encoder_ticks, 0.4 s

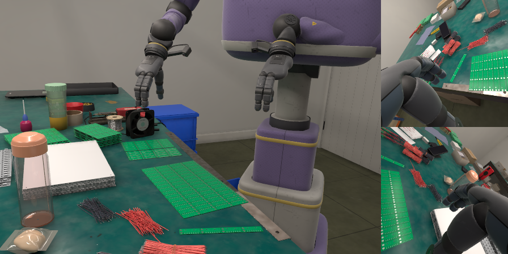R joints -23 36 -8 112 14 -48 26, 319 -338 954, 0 0 -100, 100 0 0, 83, tips 17 -11 104, 26 92 107, 7 92 107. L joints 12 6 -72 100 -22 -86 72, 285 -34 974, 0 0 -100, -100 0 0, 83, tips 17 11 104, 26 -92 107, 7 -92 107. Torso joints 591. Camera 1093 103 1135, -89 -37 -28, -39 92 3
1792,2453,1959,3326,2202,1507,2343,83,17,-11,104,26,92,107,7,92,107,2186,2114,1233,3184,1797,1065,2864,83,17,11,104,26,-92,107,7,-92,107,591

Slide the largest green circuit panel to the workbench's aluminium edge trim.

1787,2449,1967,3336,2202,1503,2337,83,17,-11,104,26,92,107,7,92,107,2188,2113,1232,3192,1794,1058,2861,83,17,11,104,26,-92,107,7,-92,107,549
